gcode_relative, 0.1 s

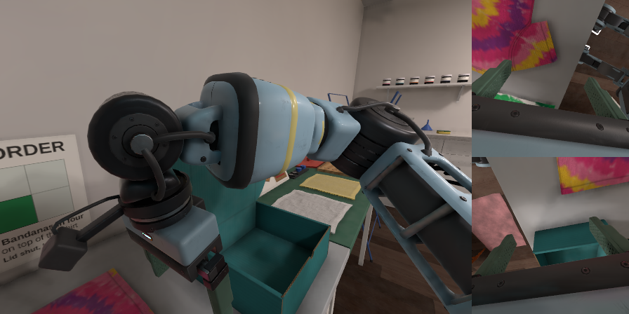R 436 -166 178, 4 -21 -98, 98 19 0, 110. L 373 87 154, -2 -4 -100, -98 -20 3, 110. Base. Head -42 14. Camera 229 -62 405, 72 -65 -24, -67 -74 0

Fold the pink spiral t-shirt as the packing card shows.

T2 G91 G1 X0.4 Y0.5 Z-0.9 A0.5 B-0.5 C-0.4 S110.0
